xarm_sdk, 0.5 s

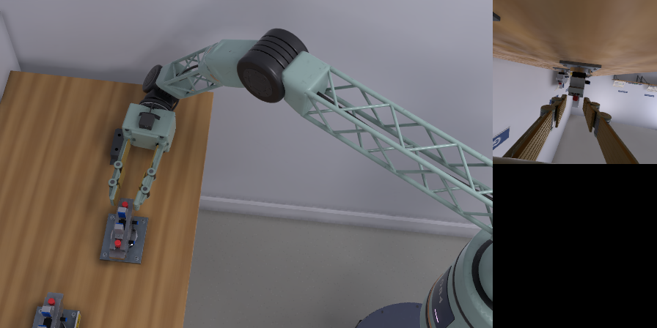R 891 -178 101, 12 99 1, -99 12 0, 44. Base. Camera 635 586 1645, -1 -50 -87, -99 -9 6
arm.set_servo_cartesian([890.7, -178.4, 100.6, 30.9, 89.5, 114.1])
arm.set_gripper_position(214)
base.move(0.0, 0.0, 0.0)

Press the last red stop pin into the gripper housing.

arm.set_servo_cartesian([890.4, -181.9, 133.4, 32.2, 89.5, 115.5])
base.move(0.1, 0.0, 0.0)
